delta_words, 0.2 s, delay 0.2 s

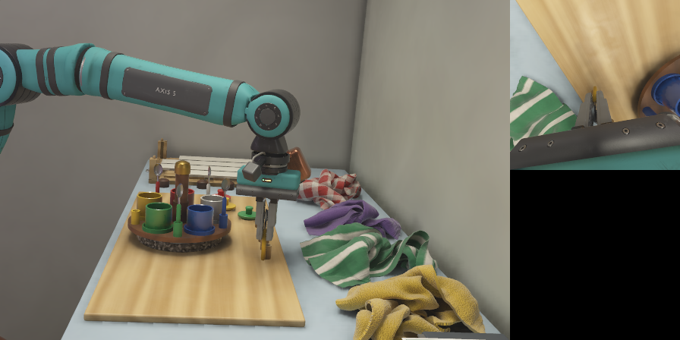R 43 361 1084, 0 100 0, -98 0 17, 7. Camera 428, 1 22 98, 100 -7 0

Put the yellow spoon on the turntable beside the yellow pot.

R up 11 tipaway 0 close 7
